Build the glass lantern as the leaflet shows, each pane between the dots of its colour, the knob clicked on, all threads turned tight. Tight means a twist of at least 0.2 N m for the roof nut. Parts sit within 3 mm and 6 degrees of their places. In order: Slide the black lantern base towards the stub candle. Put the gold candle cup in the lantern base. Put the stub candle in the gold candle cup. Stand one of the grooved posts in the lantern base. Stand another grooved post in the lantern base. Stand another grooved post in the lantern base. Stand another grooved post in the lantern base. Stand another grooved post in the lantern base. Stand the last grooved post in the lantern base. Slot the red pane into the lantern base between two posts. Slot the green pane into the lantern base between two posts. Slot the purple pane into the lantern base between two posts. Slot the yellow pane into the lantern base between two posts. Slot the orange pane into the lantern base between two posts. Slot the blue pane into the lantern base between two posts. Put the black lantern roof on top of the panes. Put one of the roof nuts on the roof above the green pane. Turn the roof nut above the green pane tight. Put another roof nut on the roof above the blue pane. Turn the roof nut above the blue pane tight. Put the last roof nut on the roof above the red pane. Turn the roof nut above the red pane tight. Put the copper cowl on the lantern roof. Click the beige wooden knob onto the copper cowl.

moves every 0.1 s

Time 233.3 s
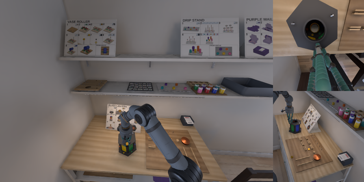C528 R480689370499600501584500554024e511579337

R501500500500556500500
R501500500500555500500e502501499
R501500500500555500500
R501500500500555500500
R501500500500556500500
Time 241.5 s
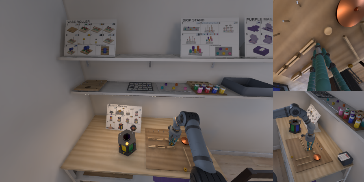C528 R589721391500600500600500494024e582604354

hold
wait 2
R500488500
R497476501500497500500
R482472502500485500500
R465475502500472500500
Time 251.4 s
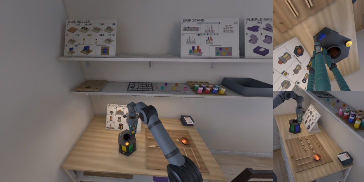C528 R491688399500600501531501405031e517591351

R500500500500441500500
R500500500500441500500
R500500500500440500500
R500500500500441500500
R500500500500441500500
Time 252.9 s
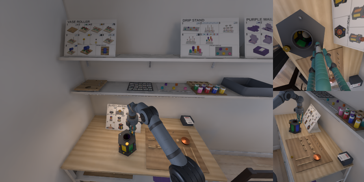C528 R491689399499600501451498587031e518592351

R500500500500442499500
R501500500500445499488
R500500500500466500500
R500500500500488500500
hold
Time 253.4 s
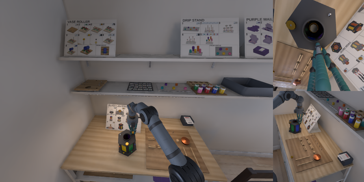C528 R491689399499600501409499541024e518592351

hold
R500500500500500500500
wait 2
R500500500500525500500
R500500500500550500500
R500500500500558500500
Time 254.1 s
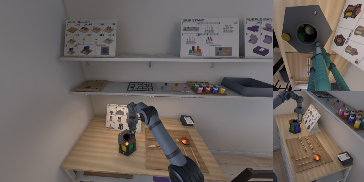C528 R491689399499600501437499578024e518592351

R500500500500559500500
R500500500500559500500e502503499
R500500500500559500500
R500500500500559501500
R500500501500559501500
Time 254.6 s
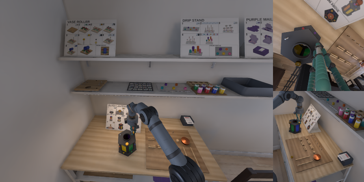C528 R491689399500600501542499591024e518593351

R500500501500559501500
R500500501500558500500
R500500501500559500500
R500500501500559501500
R500500501501559501500
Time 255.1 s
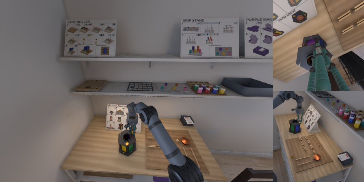C528 R491689399499600501600501502024e518592351

R500500501500558500500
R500500501500559500500
R500500501500559500500
R500500501501559500500
R500500501500559500500e502501499
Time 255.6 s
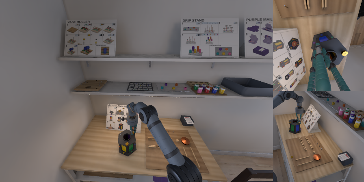C528 R491689399499600501546501411024e517591352

R501500501500559500500
R501500500500559500500
R501500500500559500500
R500500500500559500500
R500500500500559500500
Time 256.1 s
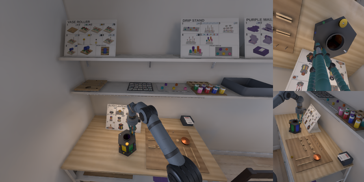C528 R491689399499600501450500413024e517591351

R500500500500554500500
R500500500500534500500
R500500500500513500500
hold
hold
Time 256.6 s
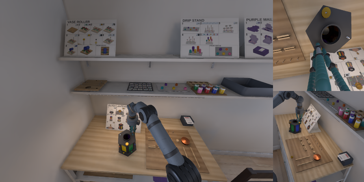C528 R491689399499600501413500451024e517591351

R500500500500499500510
R500500500500499500506
hold
hold
R500500499500496500500
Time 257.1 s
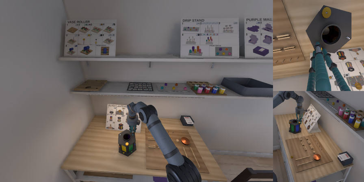C528 R491689399499600501413500450030e517591351

R500500499500476500500
R500500500500454500500
R500500501500443500500e503505500
R500500500500440500500
R501500500500440500500
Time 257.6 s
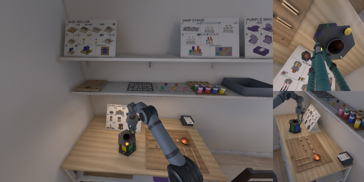C528 R491689399499600501487501401030e517592351

R500500500500442500500
R499500500500441500500
R499500500500441500500
R500500500500442500500
R501500500500441500500
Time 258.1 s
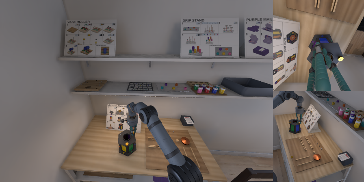C528 R491689399499600501583501444030e517592351

R500500500500441500500
R500500500500441500500
R500500500500441500500
R500500500500441500500
R500500500500441500500e502502499
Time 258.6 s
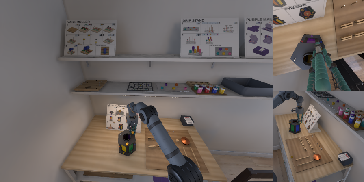C528 R491689399499600501587500550030e517592351

R500500500500441500500
R501500500500441500500
R500500500500441500500
R500500500500441500500
R500500500500441499500
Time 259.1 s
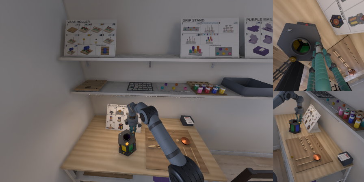C528 R491689399499600501494499600030e518592351

R500500500500441499500
R500500500500441500500
R501500501500442500500
R501500501500445500489e502503500
R500500500500466500500
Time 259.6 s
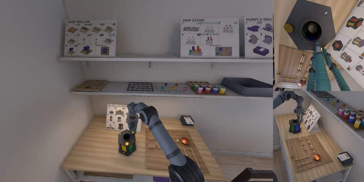C528 R491689399499600501413499550030e518593351

hold
R499500500500499500500
hold
hold
hold
hold
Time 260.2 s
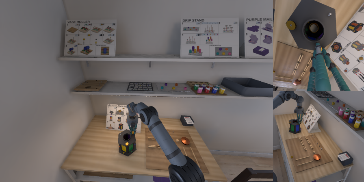C528 R491689399499600501409499541024e518593351

R500500500501500500494
hold
R500500500500500500500
hold
hold
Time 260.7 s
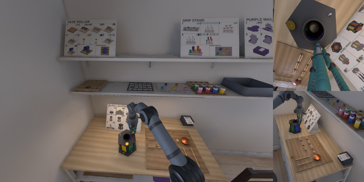C528 R491689399499600501409499541024e518593351

R500500500500524500500
R500500500500549500500
R500500500500558500500
R500500501500559500500
R500500501500559501500
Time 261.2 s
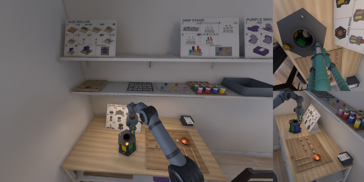C528 R491689399500600501466499594024e517592351

R500500501500559501500e503502500
R500500501500559500500
R500500501500559500500
R500500501500559500500
R500500501500558501500
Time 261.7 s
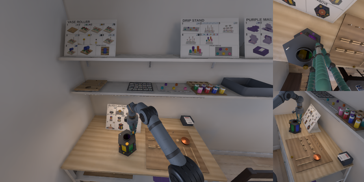C528 R491689399500600501569500572024e518592351

R500500501500559501500
R500500501500559500500
R500500501500559500500
R500500500500559500500
R500500500500559500500e501500499
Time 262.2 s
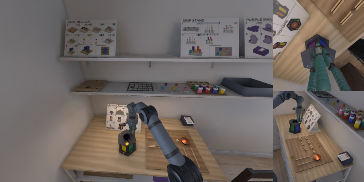C528 R491689399499600501595501470024e517592352

R500500500500559500500
R500500500500558500500
R500500500500559500500
R500500500500559500500
R500500500500560500500
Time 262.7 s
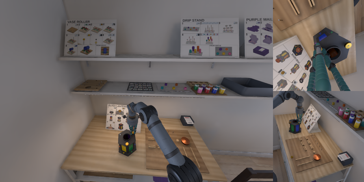C528 R491689399499600501515501401024e517591351

R500500500500560500500e501501499
R500500500500559500500
R500500499500559500500
R500500499500555500500
R500500499500534500500
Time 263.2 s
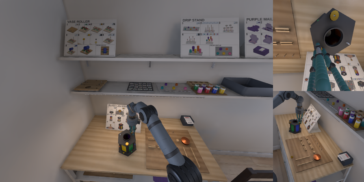C528 R491689399499600501419500441024e517591351

R500500500500512500500
hold
hold
R500500499500500500510
R500500499500500500506
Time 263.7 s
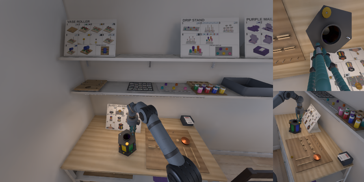C528 R491689399499600502413500450026e517590351

hold
R500500500
R500500501500487500500
R500500501500463500500
R500500500500446500500
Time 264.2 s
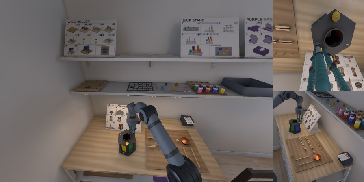C528 R491689399499600501428500430030e517591351

R500500500500441500500
R500500500500441500500
R500500500500441500500
R500500500500441500500
R500500500500441500500
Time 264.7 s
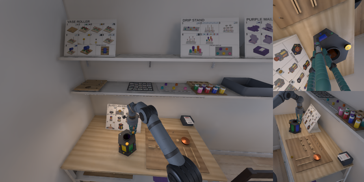C528 R491689399499600501531501405030e517591351

R500500500500442500500e502503500
R500500500500441500500
R501500500500441500500
R500500500500441500500
R500500500500442500500
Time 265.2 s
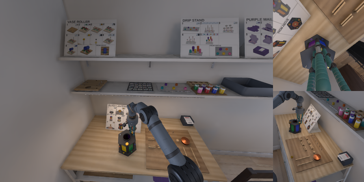C528 R491689399499600501599501485030e517592351

R500500500500441500500
R500500500500441500500
R500500500500441500500
R500500500500441500500
R500500500500441500500e502504500
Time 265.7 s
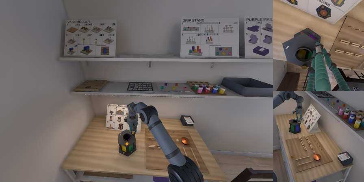C528 R491689399499600501548499588030e518592351

R500500500500441499500
R501500500500440499500
R500500500500441500500
R500500500500442500500
R500500500500441500500
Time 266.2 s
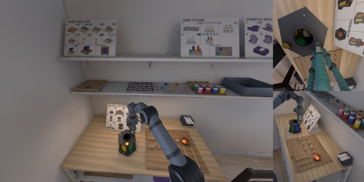C528 R491689399499600501451499587030e518592351

R500500500500441500500
R500500500500455500489
R500500500500478500500
hold
hold
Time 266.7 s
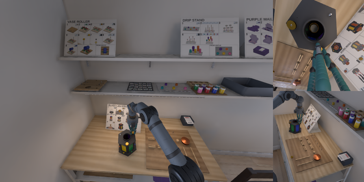C528 R491689399499600501408499540025e518592351

hold
hold
R500500501500500500494
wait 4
R500500501501525500500
R500500501500550500500
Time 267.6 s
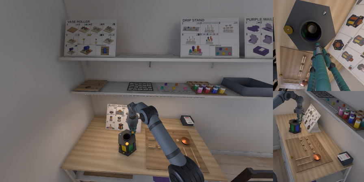C528 R491689399499600501422499562024e518592351

R500500501500558500500e501502500
R500500501500559500500
R500500501500559500500
R500500501500559500500
R500500501500559500500
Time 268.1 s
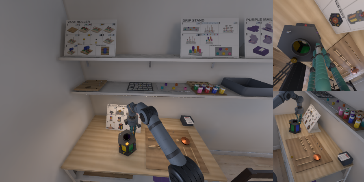C528 R491689399499600501521499598024e518592351

R500500501500559500500
R501500501500558500500
R501500501500559500500
R501500500500560500500e502501499
R501500500500559500500
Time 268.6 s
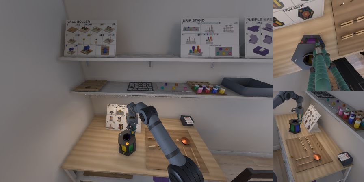C528 R491689399500600501594500535024e518592351

R501500500500559500500
R501500500500559500500
R501500500500559500500
R500500500500559500500
R500500500500559500500
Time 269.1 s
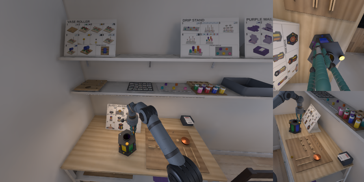C528 R491689399499600501565501424024e517592351

R500500500500559500500
R500500499500559500500e502501499
R500500499500559500500
R500500499500559500500
R500500499500558500500
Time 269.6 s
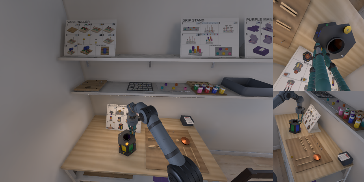C528 R491689399499600501471501404024e517592351

R499500499500559500500
R499500500500555500500
R499500500500535500500
hold
R499500500500502500500
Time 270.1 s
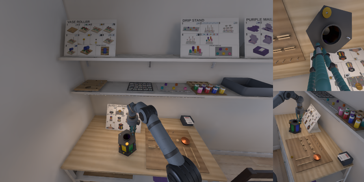C528 R491689399499600501413500450024e517591351

hold
hold
R499500500500500500510
R499500500500500500506
hold
hold
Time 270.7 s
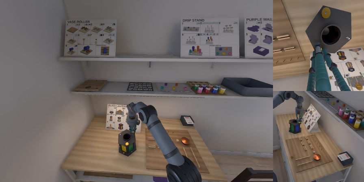C528 R491689399499600501413500450030e517591351

R501500500500496500500
R501500500500477500500
R500500500500456500500
R500500500500446500500
R500500500500445500500
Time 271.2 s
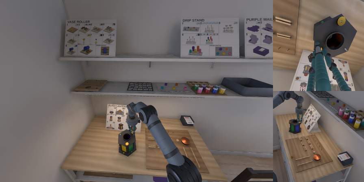C528 R491689399499600501452501412030e517591351

R500500500500446500500
R500500500500445500500
R500500500500445500500e503503499
R501500500500445500500
R501500500500445500500
